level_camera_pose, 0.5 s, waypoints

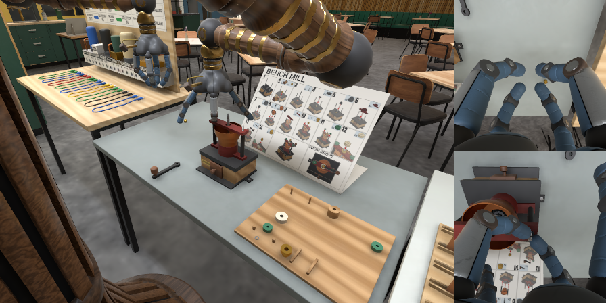R -47 374 837, 0 100 0, -6 0 100, 5, tips 0 -12 162, 121 0 175, 0 12 162, -130 0 170. L -293 294 1033, 0 100 0, -100 0 -5, 31, tips 0 25 179, 25 0 179, 0 -25 179, -25 0 178. Base. Camera 1343, 0 52 85, 100 0 0
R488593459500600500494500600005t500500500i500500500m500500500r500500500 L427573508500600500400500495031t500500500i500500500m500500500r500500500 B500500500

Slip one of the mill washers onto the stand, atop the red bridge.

R488593459500600500494500600010t500496500m500503500 Lt500500499
